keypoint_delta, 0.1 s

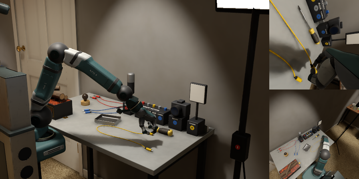R 83 611 1303, 21 82 -53, 82 15 56, 2, tips 18 34 106, 19 57 108, 6 45 63. Camera 669, 0 28 96, 100 -1 0

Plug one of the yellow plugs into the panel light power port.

R493484522514492493504494491t500504498i501495498m500500500
